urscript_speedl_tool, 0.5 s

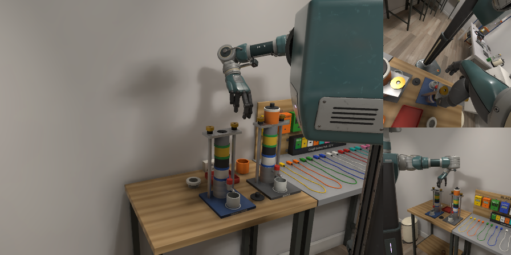R 181 257 1044, 0 100 0, 26 0 -96, 76, tips 14 1 124, 24 92 125, 6 93 125, -10 41 66, -22 39 59. Base. Camera 595, 0 29 96, 100 1 0

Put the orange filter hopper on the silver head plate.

speedl(in_tool([0.014, -0.073, 0.060, -0.01, -0.02, -1.03]), a=5)
rq_move(52)
set_thumb([0.000, 0.000, 0.000])
set_index([0.000, 0.000, 0.000])
set_middle([0.000, 0.000, 0.000])
set_ring([0.000, 0.000, 0.000])
set_little([0.000, 0.000, 0.000])
set_base([0.000, 0.000, 0.000])
